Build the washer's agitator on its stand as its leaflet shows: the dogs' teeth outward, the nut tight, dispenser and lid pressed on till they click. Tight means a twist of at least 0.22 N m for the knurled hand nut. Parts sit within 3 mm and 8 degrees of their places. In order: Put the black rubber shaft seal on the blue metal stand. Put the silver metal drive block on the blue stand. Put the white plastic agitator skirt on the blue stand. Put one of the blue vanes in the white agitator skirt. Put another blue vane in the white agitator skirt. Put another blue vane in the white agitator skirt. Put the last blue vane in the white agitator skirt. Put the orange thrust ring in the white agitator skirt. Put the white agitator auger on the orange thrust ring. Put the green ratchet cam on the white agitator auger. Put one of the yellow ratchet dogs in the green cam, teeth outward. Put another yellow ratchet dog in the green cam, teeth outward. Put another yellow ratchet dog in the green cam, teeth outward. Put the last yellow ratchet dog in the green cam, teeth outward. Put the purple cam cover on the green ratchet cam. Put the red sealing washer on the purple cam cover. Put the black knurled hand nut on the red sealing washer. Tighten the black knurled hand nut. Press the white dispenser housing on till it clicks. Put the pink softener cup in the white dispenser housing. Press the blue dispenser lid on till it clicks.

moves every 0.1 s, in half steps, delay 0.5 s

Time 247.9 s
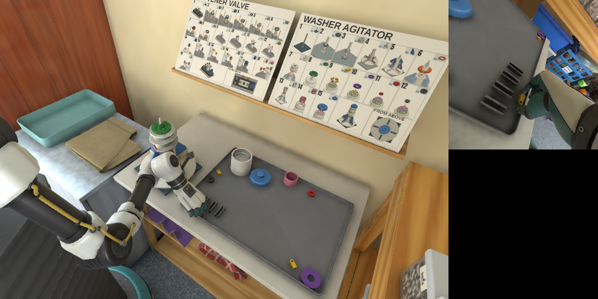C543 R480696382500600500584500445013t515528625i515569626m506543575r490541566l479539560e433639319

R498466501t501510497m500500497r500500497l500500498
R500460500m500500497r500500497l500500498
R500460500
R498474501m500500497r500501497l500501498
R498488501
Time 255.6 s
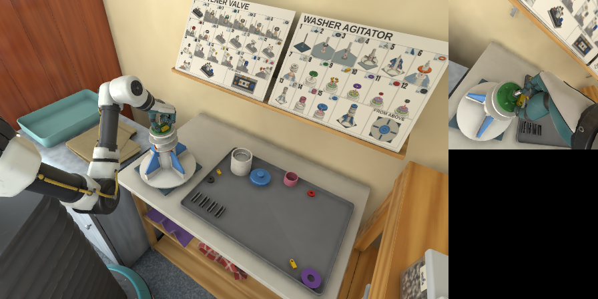C543 R449638432499600500571500570020t515522624i515571625m507543570r490541561l479540556e417637353

hold
R498496499
R506500498499494498500t500499500i500501500
R520508497497488497500m500500501
R538520494497480497500
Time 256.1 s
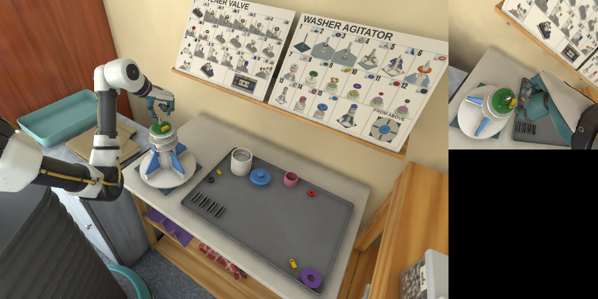C543 R449626432500600500571500570021t515522624i515572625m507544573r490540566l478540559e418633360

R550532492496472495500
R556542491496466493500
R556548491496464493500
R552550492496466493500
R550552492498466492500
R548552493498466492500
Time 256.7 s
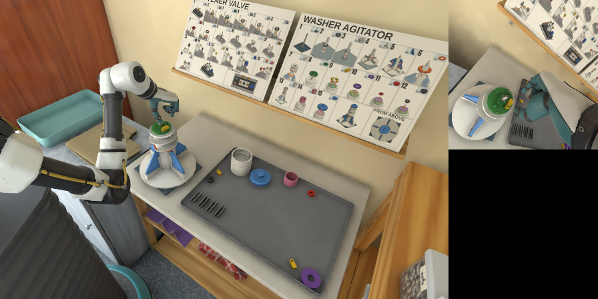C543 R452628432501600499567500574022t515521624i515572625m507544574r490540566l479540559e426633356

R548554493498464492500
R548556495500464492500
R548556493500466492500
R546558493500466492500
R544558494502466491500
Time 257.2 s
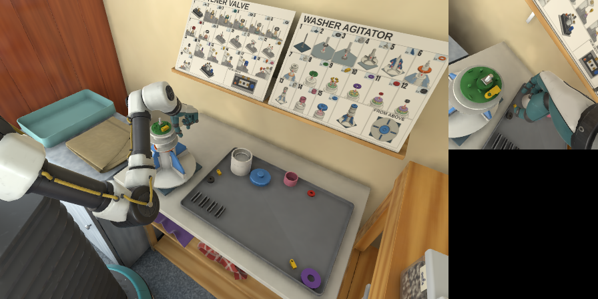C543 R469642430509599496538501592022t515521624i515573625m507544574r490540566l479540559e448629338

R543560492502466491500
R542558493502466491500
R542560493502466491500
R542560493504466491500
R538558494504466493500
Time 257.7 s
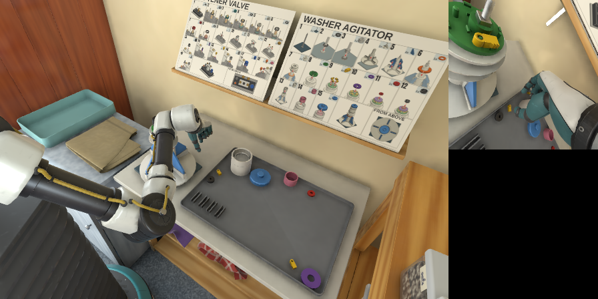C543 R483658428517598498506501600022t515521624i515573625m507544574r490540566l479540559e460622328

R534558495504468493500
R526548495502474493500
R519538495502478493500
R510522497501486496500
hold
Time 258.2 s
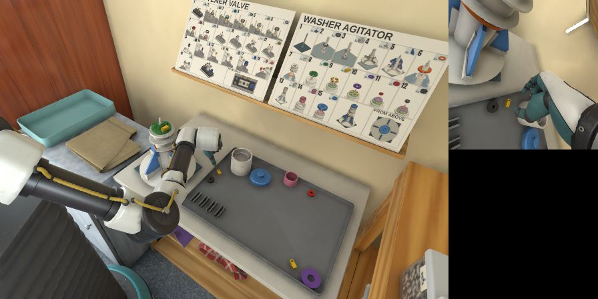C543 R495675427525597506475501597022t515521624i515573625m507544574r490540566l479540559e462620327

R498498499500498500500
hold
hold
hold
hold
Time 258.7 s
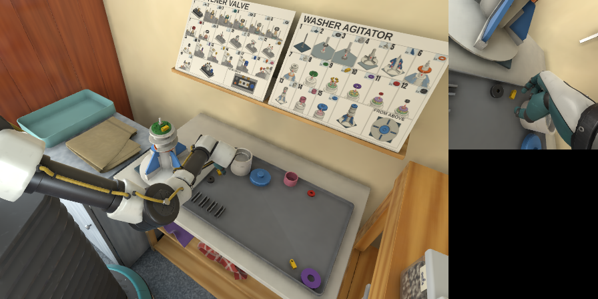C543 R502687426527595514454500589022t515521624i515573625m507544574r490540566l479540559e461620334

R498512501
R498528501502502499500
R498528499
R499516498
R498506499
R498502499
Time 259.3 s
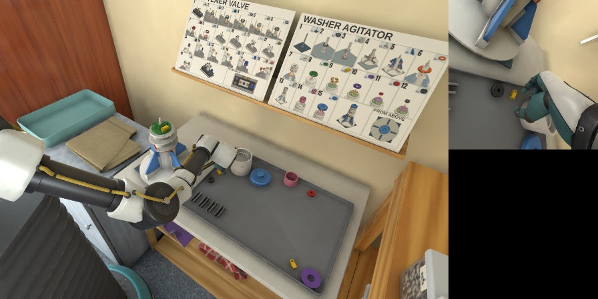C543 R502688426527595514453500588022t515521624i515573625m507544574r490540566l479540559e461620334

R502500493
R507496488
R512496484
R510496485
R510496485
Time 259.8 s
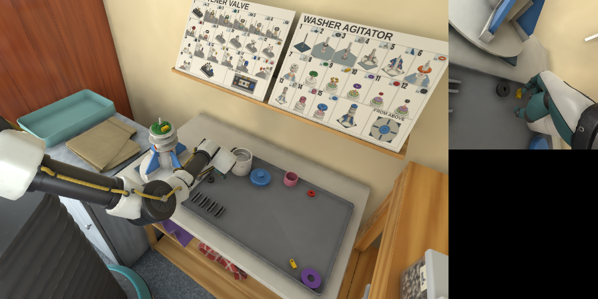C543 R502694426527595515454500589022t515521624i515573625m507544574r490540566l479540559e458622337

R509496487
R506496492
R501494496
R498488499
R494482502
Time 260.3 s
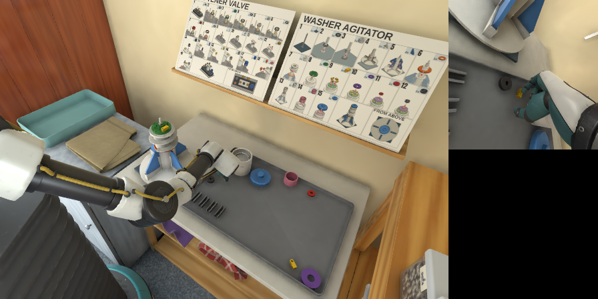C543 R505694423527595515454499589022t515521624i515573625m507544574r490540566l479540559e460621336

R488480516
R481484530
R484488525
R492494508
hold
